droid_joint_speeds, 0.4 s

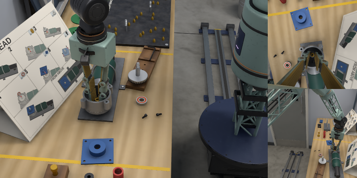R joints -38 48 93 0 39 -35, 691 523 63, 0 0 -100, 96 -28 0, 23. Torso joints 164. Camera 485 1420 889, 7 -75 -66, -100 -9 0

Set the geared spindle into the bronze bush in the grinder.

[0.00, -0.01, 0.00, 0.00, 0.01, 0.00, 0.84, 0.000]
